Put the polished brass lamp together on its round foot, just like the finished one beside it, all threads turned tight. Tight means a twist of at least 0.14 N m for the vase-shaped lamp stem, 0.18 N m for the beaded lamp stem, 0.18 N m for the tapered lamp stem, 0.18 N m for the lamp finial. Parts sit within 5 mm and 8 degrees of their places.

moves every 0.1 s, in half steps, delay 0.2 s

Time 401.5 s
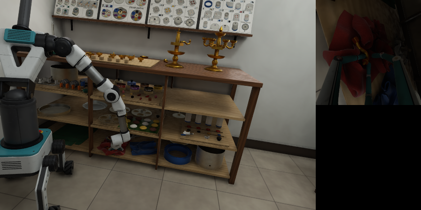C519 R431734620486568572579464550024t500482699i517509700m484510699e432595560

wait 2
R498498499t500501500i498499500m502498500
R498500499t500505500i495498500m504497500
Rm505497500
R500500500t500505500i496498500m505497500
Rt500499500i496497500m501499500
R499500502i496497500
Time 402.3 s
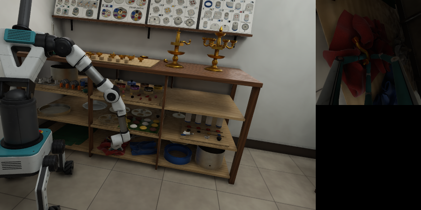C519 R431734620486568572579464550014t500487699i512507699m488508700e432595560

Ri496497500
Ri496498500
R500500500i499500500
Rt500503499i493496497m507495497
Rt500509497i487493494m514491494
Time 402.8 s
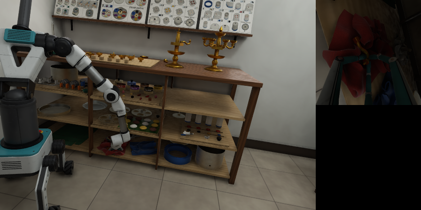C519 R431734620486568572579464550012t500486699i508505700m488508700e432595560

Rt500513496i482490492m518489492
R500500500t500512496
hold
hold
hold
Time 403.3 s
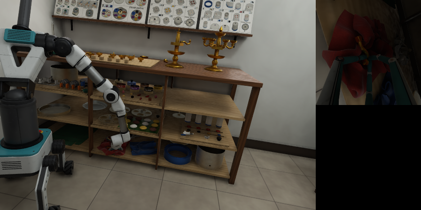C519 R431734620486568572579464549005t500488698i505504699m496508697e431596560

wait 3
R499498497
R499496497
R499492497
R498490499
R499488497
R499488497504500500500t500507498i491495496m505491497
R500490496506500502500t500503500i495500499m501494500
